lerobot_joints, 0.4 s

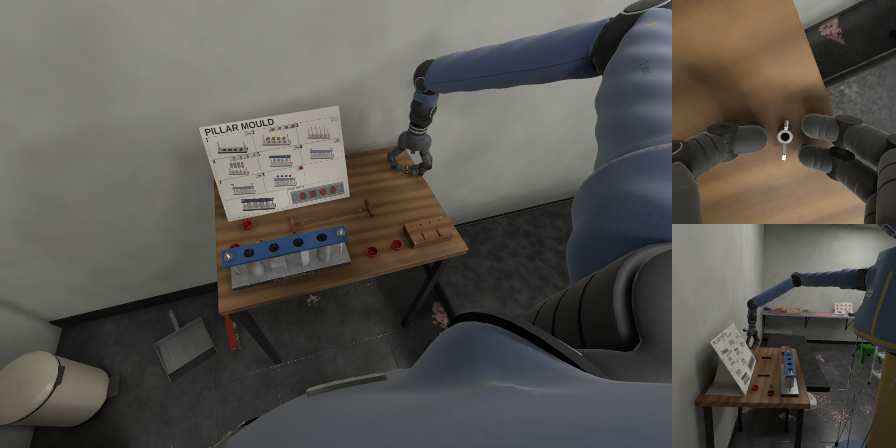R joints 93 56 -123 81 -60 6 -119, 778 -592 9, 0 0 -100, -58 -82 0, 28, tips 0 -26 159, 15 25 160, -15 24 160. Torso joints 825. Head -22 53. Camera 125 -37 781, 55 -22 -81, -38 -92 0
{"j1.pos": 93.1, "j2.pos": 56.2, "j3.pos": -122.7, "j4.pos": 80.8, "j5.pos": -60.1, "j6.pos": 5.8, "j7.pos": -119.0, "grip.pos": 18, "thumb_x.pos": 0.0, "thumb_y.pos": -26.1, "thumb_z.pos": 159.1, "index_x.pos": 15.2, "index_y.pos": 24.6, "index_z.pos": 160.1, "middle_x.pos": -15.2, "middle_y.pos": 24.4, "middle_z.pos": 159.9, "t1.pos": 824.8, "pan.pos": -22.4, "tilt.pos": 53.4}

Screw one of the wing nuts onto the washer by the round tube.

{"j1.pos": 92.3, "j2.pos": 56.0, "j3.pos": -122.6, "j4.pos": 80.4, "j5.pos": -59.4, "j6.pos": 5.6, "j7.pos": -119.1, "grip.pos": 19, "thumb_x.pos": 0.0, "thumb_y.pos": -26.0, "thumb_z.pos": 159.2, "index_x.pos": 15.2, "index_y.pos": 24.8, "index_z.pos": 160.0, "middle_x.pos": -15.2, "middle_y.pos": 24.7, "middle_z.pos": 159.7, "t1.pos": 824.8, "pan.pos": -22.4, "tilt.pos": 53.4}
